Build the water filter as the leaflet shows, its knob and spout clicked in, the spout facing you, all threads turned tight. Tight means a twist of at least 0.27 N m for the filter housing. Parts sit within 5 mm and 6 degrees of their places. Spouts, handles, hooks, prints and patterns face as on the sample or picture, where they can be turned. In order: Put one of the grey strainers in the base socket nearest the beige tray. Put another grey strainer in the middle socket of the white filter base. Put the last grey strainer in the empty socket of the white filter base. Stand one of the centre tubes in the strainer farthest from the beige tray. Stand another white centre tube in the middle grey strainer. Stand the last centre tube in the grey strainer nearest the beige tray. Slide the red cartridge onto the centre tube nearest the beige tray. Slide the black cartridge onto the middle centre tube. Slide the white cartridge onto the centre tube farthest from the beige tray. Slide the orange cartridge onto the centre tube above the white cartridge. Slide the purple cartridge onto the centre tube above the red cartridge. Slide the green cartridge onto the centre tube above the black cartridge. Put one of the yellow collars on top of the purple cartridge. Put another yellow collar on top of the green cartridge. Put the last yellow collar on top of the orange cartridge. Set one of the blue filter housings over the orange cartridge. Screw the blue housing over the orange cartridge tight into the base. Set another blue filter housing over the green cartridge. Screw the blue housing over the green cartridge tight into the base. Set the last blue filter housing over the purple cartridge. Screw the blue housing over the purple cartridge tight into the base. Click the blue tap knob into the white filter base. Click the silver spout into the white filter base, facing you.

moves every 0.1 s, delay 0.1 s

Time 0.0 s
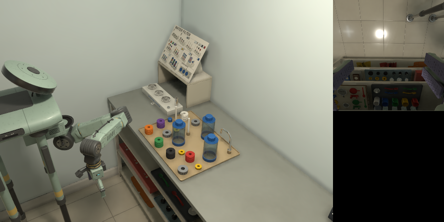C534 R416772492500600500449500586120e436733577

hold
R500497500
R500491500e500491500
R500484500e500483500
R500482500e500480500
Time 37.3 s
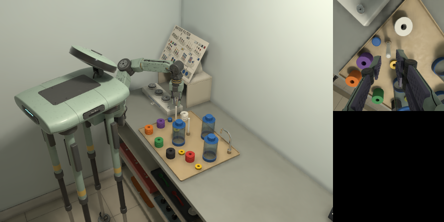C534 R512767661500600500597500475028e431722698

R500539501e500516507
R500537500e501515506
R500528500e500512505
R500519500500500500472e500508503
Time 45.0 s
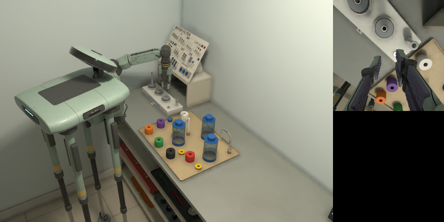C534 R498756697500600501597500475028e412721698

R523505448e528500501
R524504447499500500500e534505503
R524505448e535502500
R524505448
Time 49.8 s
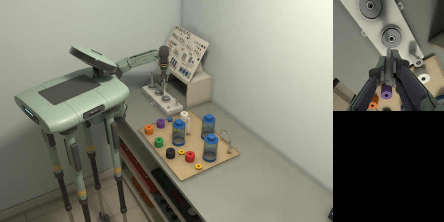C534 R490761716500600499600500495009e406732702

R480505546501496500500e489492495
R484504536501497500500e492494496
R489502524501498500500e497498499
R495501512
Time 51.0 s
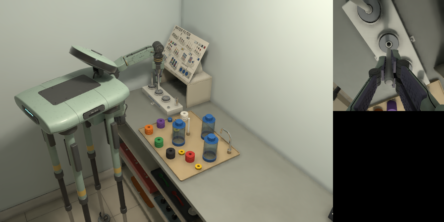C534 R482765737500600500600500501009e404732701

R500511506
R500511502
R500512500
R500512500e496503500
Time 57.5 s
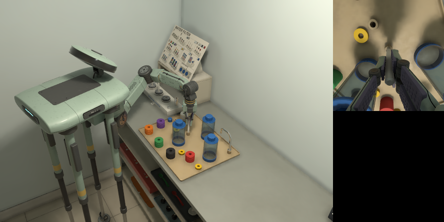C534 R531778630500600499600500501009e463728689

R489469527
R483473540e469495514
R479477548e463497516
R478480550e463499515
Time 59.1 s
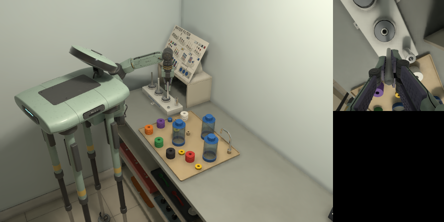C534 R497763709500600499600500501009e412732703

R495500512e494491496
Re498496498
hold
hold
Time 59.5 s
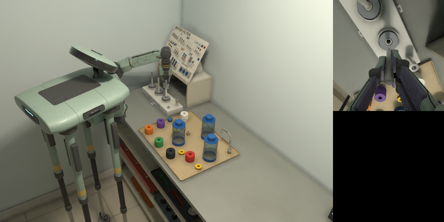C534 R495763712500600500600500501009e410730702

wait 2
R500501505
R499504509501500500500
R499507511
R499510510
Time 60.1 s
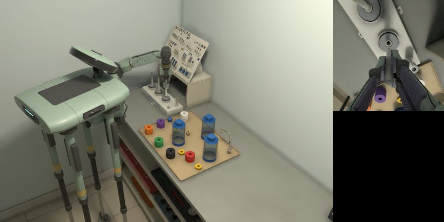C534 R495764714500600500600500501009e410731702

R499511506
R500512502
R500512500
R500512500e496504501
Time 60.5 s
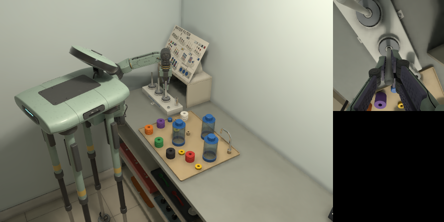C534 R495769716500600501600500501009e409734703

R500513500e496504501
R500514500e496505501
R500514500500500500500
R500513500
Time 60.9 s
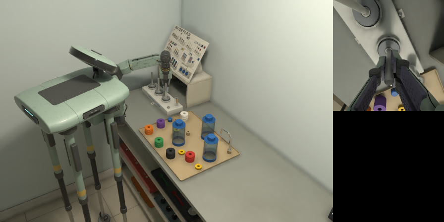C534 R495773716500600501600500501009e408735703

R500509500
hold
R500508501
hold
R500508501499500500519
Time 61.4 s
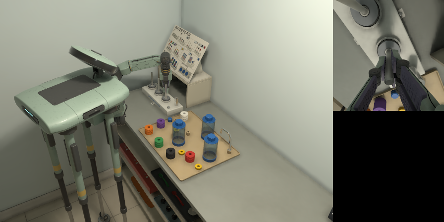C534 R495774716501600501600499501009e408735703

hold
R500505501500500500500
hold
R500497499
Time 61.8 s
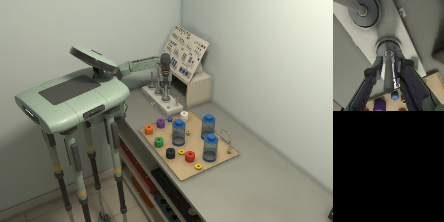C534 R495776716500600501600500501028e408736704

R500491500
R500481500
R500466500e506482495
R501455499e508476492
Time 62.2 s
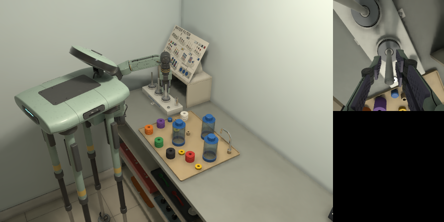C534 R495771716500600501600500501028e409733703

R502456494e509477492
R503465487e509482493
R507479473e507486494
R510491460500500500538e506490496
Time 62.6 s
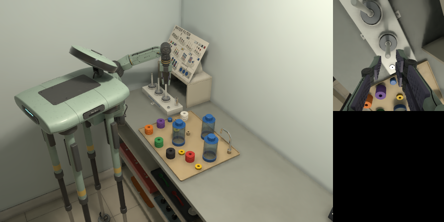C534 R496754713501600501600499501028e412725700

R512498449e508490496
R513500446e511491496
R513500445e514491496
R514500445e517489495
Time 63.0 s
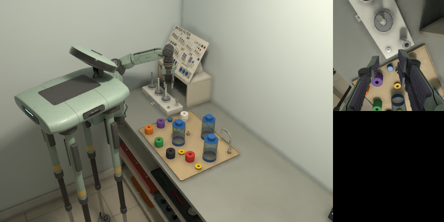C534 R501753691501600501600499501044e416721698

R513500445
R513501445e528500499
R514501445499500500500e532502499
R514501444e537503498
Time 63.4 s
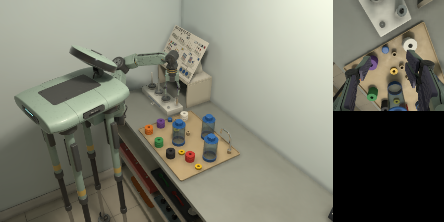C534 R506753668500600501600500501066e427719697

R513499444e539502495
R513500445e538499491
R514500445e543502489
R514500444
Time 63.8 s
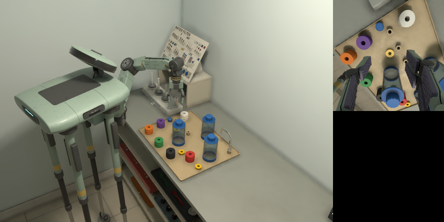C534 R512753645500600501600500501066e444718693

R514500444499500500500e545501483
R513500444e546502479
R513501445e544501475
R514502446e545504472
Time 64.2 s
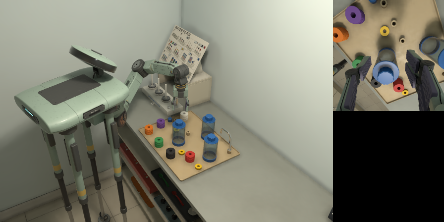C534 R518753622500600501600500501066e462718684

R513505446e542504470
R513511447e536501469
R512522449e532504470
R511530455e535519475
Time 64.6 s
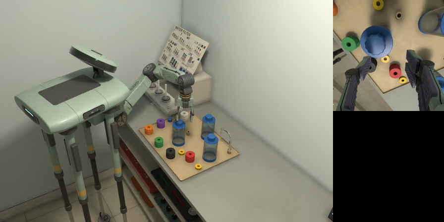C534 R523756599500600501600500501066e479719671

R510538458e534525477
R510540461e528520478
R509540463e523516477
R508539465e520515478
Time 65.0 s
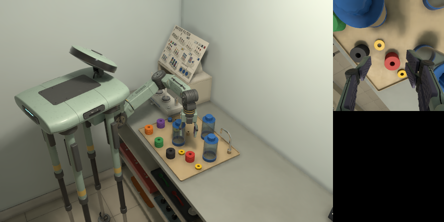C534 R527771582500600501600500501066e491728661

R507531473e515512482
R505520482e509508489
R502508492
hold
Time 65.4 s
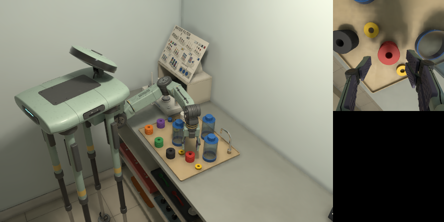C534 R530783572500600501600500501066e496731654

R501500501
hold
R500501500
R500505501
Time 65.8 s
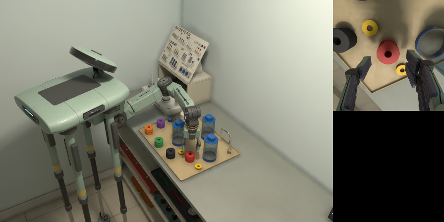C534 R530783572500600500600500501066e496732655

R500512502
R500523502
R500529501499500500500e502512505
R500526500
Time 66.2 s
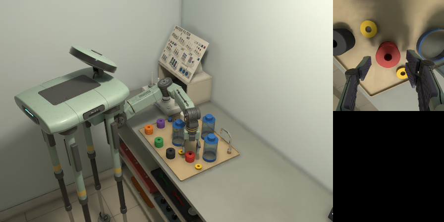C534 R530789572500600500600500501066e497736656

R500517500500500500480
R499509500
R500504500
hold
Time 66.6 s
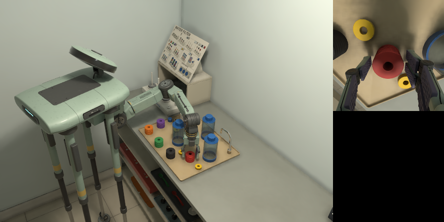C534 R530796572500600500600500501059e497738656

hold
hold
hold
R500500500500500500492
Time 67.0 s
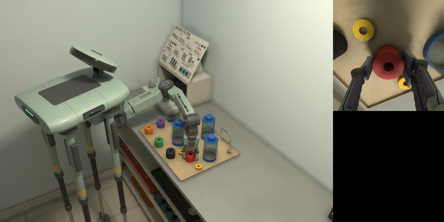C534 R530796572500600500600500501053e497738656

hold
hold
R500491502
R501482505
R504469515e491487509
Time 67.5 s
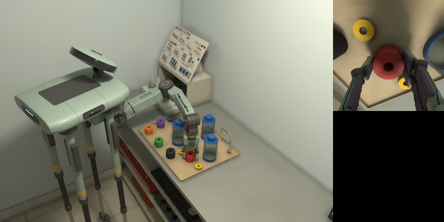C534 R530794573500600500600500501052e497736657

R506461526e485483516
R507455534e482482519
R506454536e481483518
R504455535e482484516
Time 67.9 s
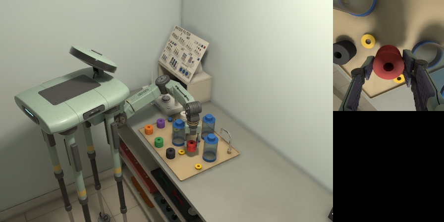C534 R533777584500600499600500501052e490730664

R503454536e481484515
R501456539e480485516
R499460542e479488517
R497469547e477493521
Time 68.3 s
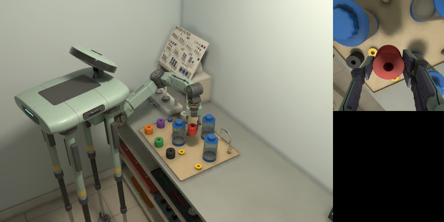C534 R533759599500600499600500501052e482724671

R494478552e474498526
R490489554e472503529
R487495555e470508531
R484498556e467510531
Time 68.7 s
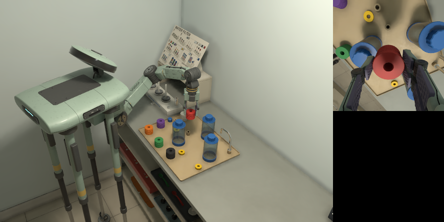C534 R530751621500600500600500501052e470725683

R482498555e464508529
R480498554e456497524
R478498554e454497522
R476498553e456502520
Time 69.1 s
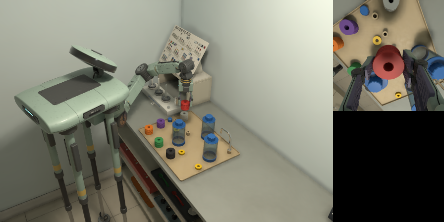C534 R522750644500600500600500501052e453726693

R476498553e454498515
R476498552e456498512
R476498552e456496508
R476498553e457496506
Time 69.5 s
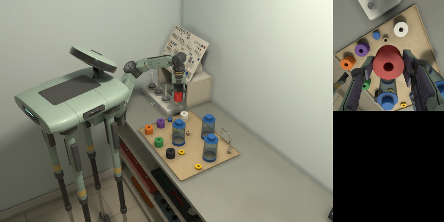C534 R512749666500600500600500501052e434726699

R476498554e462500505
R477497552e469504504
R478498554e468496499
R480498553e473496498
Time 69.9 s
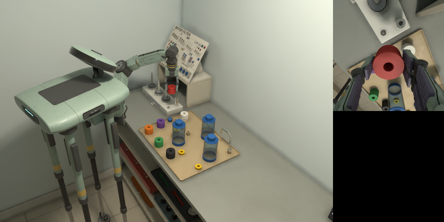C534 R502749688500600499600500501052e420725700

R482498550e482501500
R487499539e490505502
R492499527e495503501
R497499513e499500500
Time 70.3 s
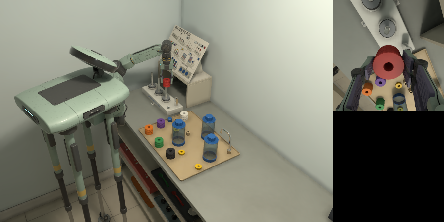C534 R495748707500600499600500501052e414726701

hold
hold
hold
hold
R500502508
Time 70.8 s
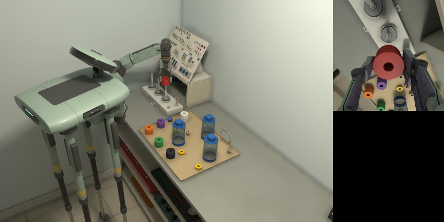C534 R495748709500600500600500501052e414726701

R500504515
R500508519
R500511517e497500500
R500512511e494494497
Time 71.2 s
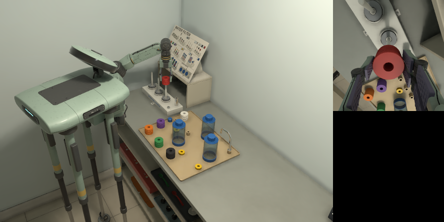C534 R495750715500600500600500501052e414728701

R500511504e493495497
R500515500e494503501
R500521500e494509503
R500527501e493514505
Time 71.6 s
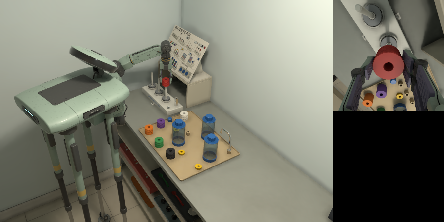C534 R495756716500600500600500501052e412728701

R500532501e493515505
R500534500e493515505
R500534500e493517505
R500531500e495516505
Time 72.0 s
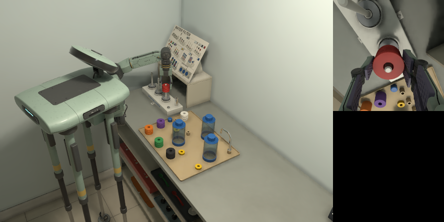C534 R495770717500600500600500501052e409734703

R500528500e495514504
R500519500
R500511500
R500505500
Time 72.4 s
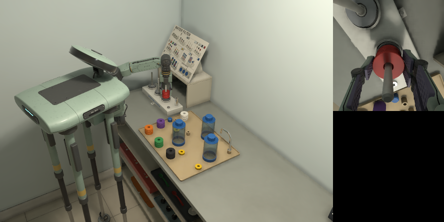C534 R495780717500600500600500501052e408739705

hold
hold
R500501500500500500511
R500502500
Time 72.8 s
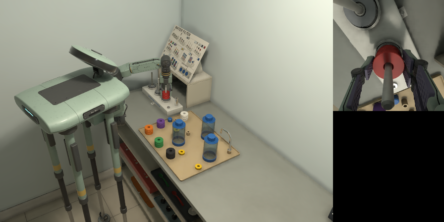C534 R495781717500600500600500501053e408739705

R500501500
R500498500
R500491500
R500484499
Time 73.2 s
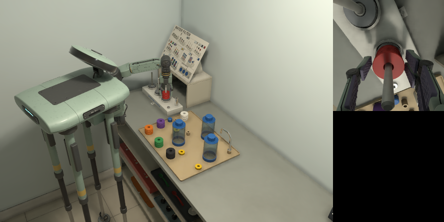C534 R495780717500600500600500501064e408739705

R500476495
R501472487e502484495
R501477473500499500500e501483494
R502484460500498500503e500486495
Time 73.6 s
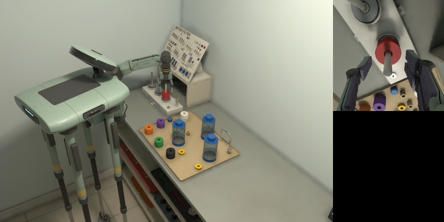C534 R495770711500600500600500501064e409733703

R502489451499497500500e501488496
R503490447499497500500e503488496
R503491445500497500500e506486495
R503491444500497500500e509484494
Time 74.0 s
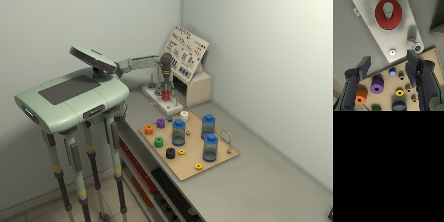C534 R497765687500600501600500506067e410728701

R503491445499497500500e511483493
R503491444499497500500e514483493
R503491444499497500500e521490496
R503491444499497500500e526496499
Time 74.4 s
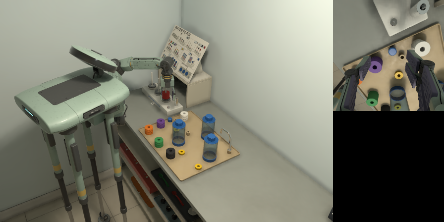C534 R498761664500600501599500511067e415721698

R503491444499497500500e533500500
R503491446499497500500e535498497
R503491444499497500500e539498495
R503491444499497500500e541495491
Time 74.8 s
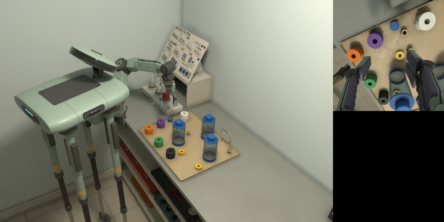C534 R499758644500600501599499514067e430720697

R503491444499497500500e544495488
R503492446499497500500e545496485
R503494446499497500500e549499483
R503496444499497500500e553501479
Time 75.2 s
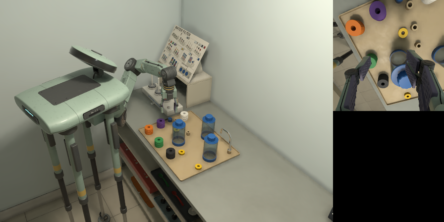C534 R500754621500600500598499519067e449718691

R503498444499497500500e552501474
R503501446499497500500e550504471
R503511449499497500500e545505471
R503523454499497500500e542513474
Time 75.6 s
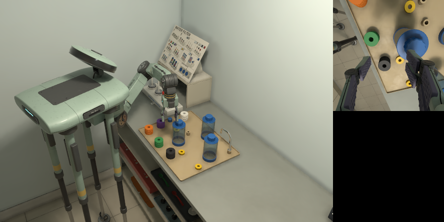C534 R501755598500600500597500523067e470719679

R502536462e535516479
R502544470499499500500
R502547475499499500500
R501546478e525527487
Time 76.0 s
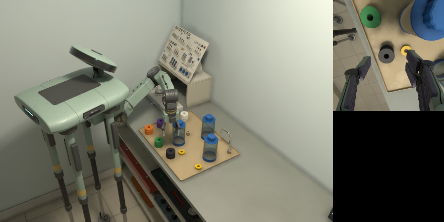C534 R502772584500600500597500526067e482725671

R501536483500499499500e522527490
R501523489e513516494
R500510495
hold
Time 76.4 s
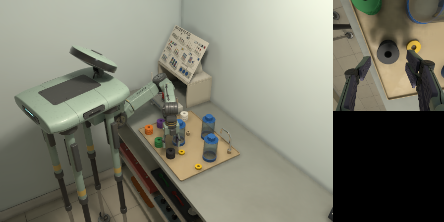C534 R502783579500600500596500526067e489732667

hold
hold
R500506501
R500513501
R500523501
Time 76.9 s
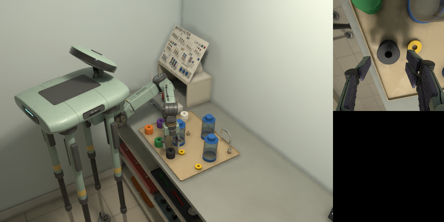C534 R502784579501600500596499526067e489733668

R500528501
R500525501
R500516500499500500479
R500508500
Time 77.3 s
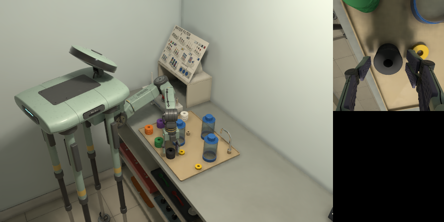C534 R502795579500600500596500526067e490738669

R500504500e499499501
hold
hold
hold
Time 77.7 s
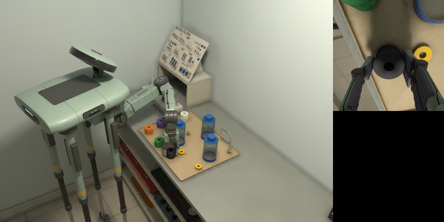C534 R502796579500600499596500526052e490738669

R500492501
R500481503
R499466508
R498454513e486481507
